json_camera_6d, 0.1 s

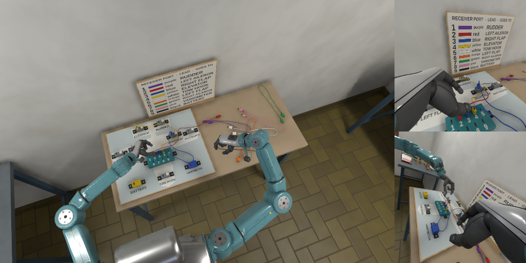R 111 89 1187, -26 53 81, -85 -52 7, 15, tips 15 26 125, 15 68 126, 6 44 74. L -238 90 1289, 62 14 77, 31 86 -41, 15, tips 15 -26 124, 15 -68 125, 6 -43 74. Base. Camera 1356, -2 -43 -90
{"right": {"position": [0.111, 0.089, 1.187], "rotation": [-0.461, 0.667, -0.585, -0.849, -0.524, 0.071], "gripper": 0.015, "thumb": [0.015, 0.026, 0.125], "index": [0.015, 0.068, 0.126], "middle": [0.006, 0.044, 0.074]}, "left": {"position": [-0.238, 0.090, 1.289], "rotation": [0.717, -0.498, -0.488, 0.313, 0.855, -0.414], "gripper": 0.015, "thumb": [0.015, -0.026, 0.124], "index": [0.015, -0.068, 0.125], "middle": [0.006, -0.043, 0.074]}, "base": [0.000, 0.000, 0.000]}

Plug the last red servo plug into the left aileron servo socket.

{"right": {"position": [0.113, 0.088, 1.189], "rotation": [-0.461, 0.666, -0.587, -0.848, -0.525, 0.070], "gripper": 0.014, "thumb": [0.015, 0.026, 0.125], "index": [0.015, 0.067, 0.126], "middle": [0.006, 0.044, 0.075]}, "left": {"position": [-0.236, 0.089, 1.290], "rotation": [0.718, -0.498, -0.486, 0.313, 0.855, -0.414], "gripper": 0.015, "thumb": [0.015, -0.026, 0.124], "index": [0.015, -0.069, 0.125], "middle": [0.006, -0.044, 0.073]}, "base": [0.010, -0.029, 0.000]}
